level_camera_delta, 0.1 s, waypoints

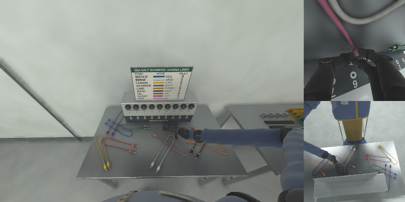R 145 874 571, -43 61 67, -90 -26 -34, 0, tips 0 -10 174, 15 19 178, -15 0 173. Base. Camera 1749, 0 68 73, 100 0 0

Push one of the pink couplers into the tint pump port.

R501492500500500498500t500518491i500477491m500491495 B500500500
